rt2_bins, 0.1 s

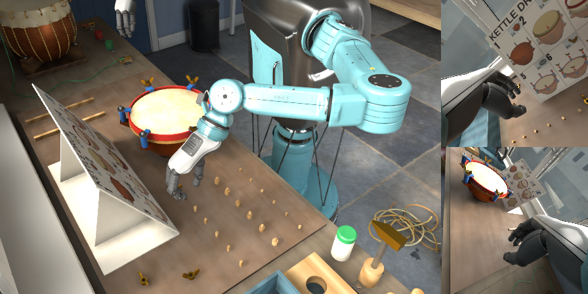R 502 -330 211, 0 0 -100, 62 78 0, 26, tips 15 26 125, 24 67 126, 6 67 125. L 562 385 169, 0 -1 -100, -95 -31 1, 27, tips 16 -25 125, 24 -67 125, 6 -68 125. Base. Camera 727 934 790, -30 -68 -67, -91 41 -1

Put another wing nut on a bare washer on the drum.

0 128 128 128 128 128 128 184 128 128 128 128 128 128 128 128 128 134 142 120 129 128 152 183 128 128 128 128 128 128 128 128 128 128 128 128
